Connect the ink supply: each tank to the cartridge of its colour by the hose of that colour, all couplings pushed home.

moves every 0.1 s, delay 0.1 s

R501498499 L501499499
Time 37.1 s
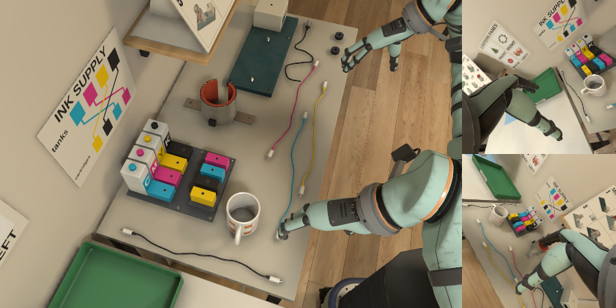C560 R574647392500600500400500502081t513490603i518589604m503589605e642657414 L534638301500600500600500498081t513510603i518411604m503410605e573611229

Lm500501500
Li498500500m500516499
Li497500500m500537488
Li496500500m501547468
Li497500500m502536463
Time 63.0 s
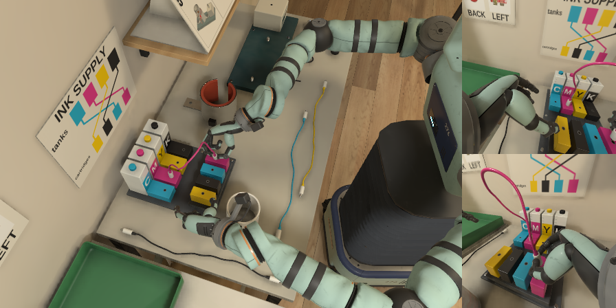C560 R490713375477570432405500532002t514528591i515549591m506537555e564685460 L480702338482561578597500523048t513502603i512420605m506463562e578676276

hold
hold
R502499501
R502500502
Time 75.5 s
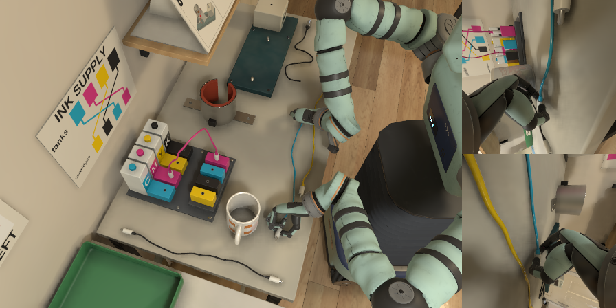C560 R558731425520573566404501528001t515530590i517550591m506537553e565648444 L531731330471573438591500458002t514472590i517452591m506462553e575670279

R501482496495504502500t500503499i499496498 L508479508507495497500t501498499i499502499
R499483495494503502500t500502499m500501499 L509479510507495497500m500500501
R497482495492503503500i501497498e503494516 L509479512508494497500
R495481495491503503500e504494518 L508479513510492496500m500501502e498493504
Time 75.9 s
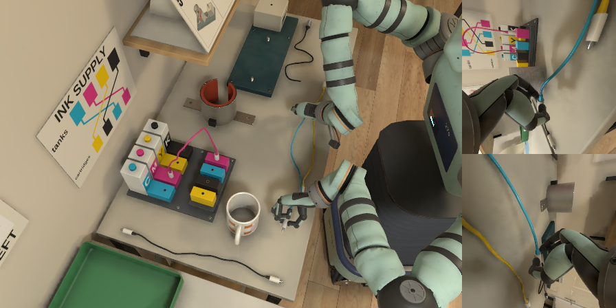C560 R557724422520580557406501533003t514529590i515550591m506538552e567642448 L535722334479581445594501465003t515472590i515451591m506462553e576664280

R493482495490503504500t501504498i501496498m500500501e505494518 L507478514511491496500e499483504
R491482495489503505500 L505479513512490496500
R488482495488502505500 L501478513513490497500t500496499i500504499m500500501
R486484496488502505500 L499480514513489497500
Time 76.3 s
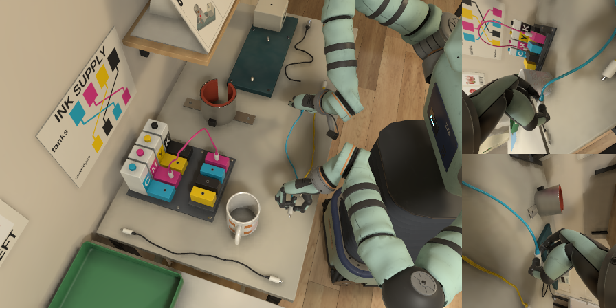C560 R552716419517589542407500537003t515529590i516550591m506538553e570639457 L537713341491591459598501479003t515472590i515451591m506463554e576657281

R484485496488503505500 L495482513513489498500
R482486496487503505500 L492484512514489498500
R479488496487504506500 L489486510514489499500t500497498i500503498
R477489497488504506500 L487488510513489500500m500500501
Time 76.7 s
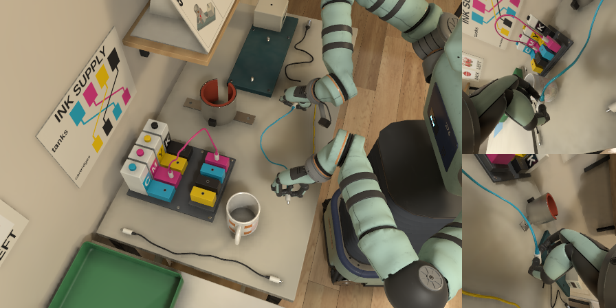C560 R543711416511597523409501542003t515529590i516550591m506538553e572640465 L533707347499598478600500497003t515472591i515452592m506463555e575654283

R476490497488504506500t500506498i500494498 L483490509513489501500
R474491497488504507500t500507497i501493497 L480491509514488501500m500501502
R472492497488504507500t500508497i501492497e497516511 L477494508513488502500t501496498i501503498m500500501
R470493496488503507500t501509496i502492496e497519510 L474495507513489503500t501495498i501504498m500500499e495506504
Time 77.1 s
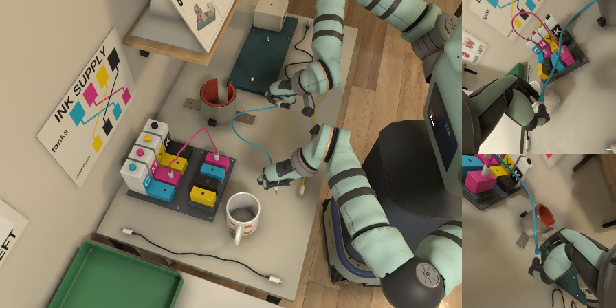C560 R531707414503600504412501547002t514529590i515549591m506538553e572645471 L524704351500600498599500515003t514472590i515452591m506463556e574655285

R468494496488503507500i502491496 L471497507513489503500t501494498i501505498m500500498e493510507
R466494496488504507500 L468498506512488504500t501493497i501506497m500500498
R465496495489503508500t501508496 L465500506512488505500t500492497i501507497m500500498
R464497494489503508500t501507497i500493496 L462502505513488506500t500493497m500499498
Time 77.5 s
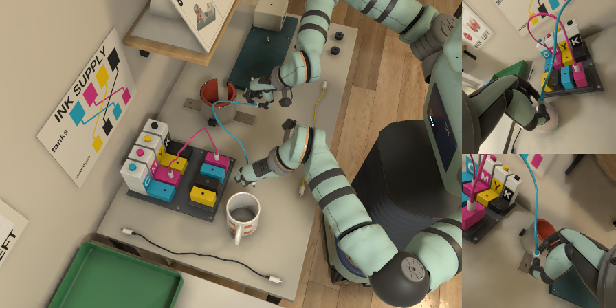C560 R515705411493599487414501552002t514529590i516549592m506538553e571651472 L509703355494598517594500533002t515472590i515451592m506463554e570659289

R461498494488503508500 L459505504512488506500
R459500494488502508500t501506498i501494497 L457507504511488507500t501494497
R459501493489501508500i501495497 L455509505511488507500i501506497
R459501492490501508500t501505497 L454510504511488508500t501495498i501505497
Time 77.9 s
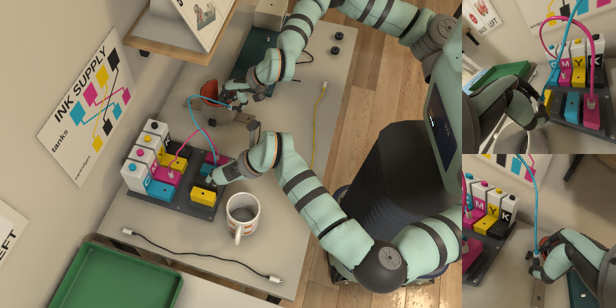C560 R496705408483594470416502555002t515529591i516549592m506538553e568659469 L489706357482593532587499550003t514472590i515452592m506462553e566667297

R460502492490500508500 L454512503510488508500
R461503492490499508500t500505498 L454514502509488508500t501496498
R463504492490498508500t500506497 L455516502508488509500i501504498
R466506492490497507500t500507497i501494497 L458516503508489509500
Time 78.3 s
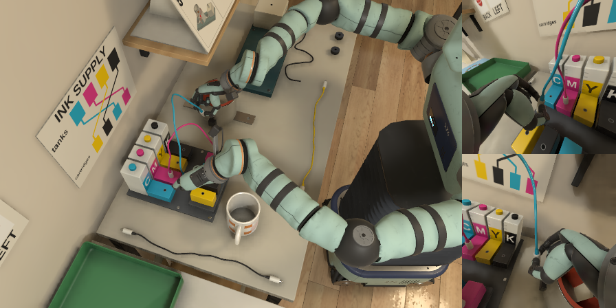C560 R475707404473585455415502553002t515529590i515549591m506538553e564667462 L464714359464584541575499566003t515472590i516452591m506462553e561675312

R474506493493497506500 L468515502507490508500
R482504495495497505500 L479513501504491507500t500494498i501505498
R491503496497497503500 L490509500503493506500
R498502497498497502500 L498505500502495504500
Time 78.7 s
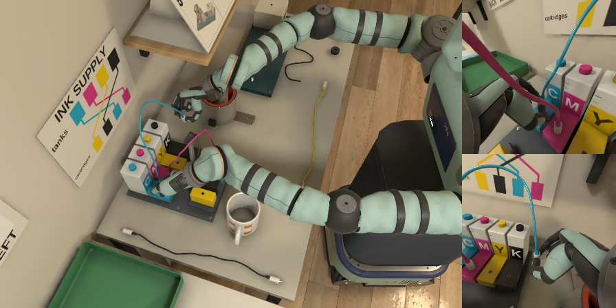C560 R468709402472581449413501549002t514529590i515549591m506538553e562673457 L455719359454578543567499574003t514472591i516452592m506462553e560680327

R501500498t501506498i501495498 L501502499t500496498
Rt501504499i501497499 Lt501498499i500503499m500500501
Rt500503499m500499501 L504498500499500501500m500501502
Rm500499502 Lm500501503
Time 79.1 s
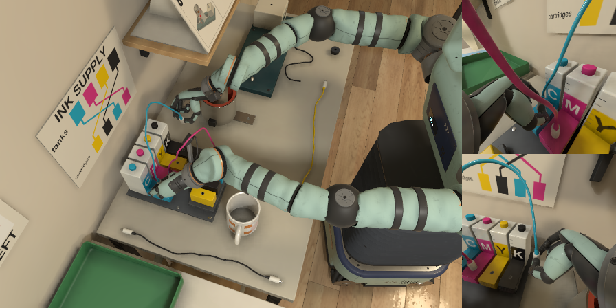C560 R468710402472580447412500548002t515529591i516549592m506538553e562673457 L454720360451577542566500576003t514472591i516452592m506462554e560681329

Ri500498499m500499503
hold
Rm500500502
hold
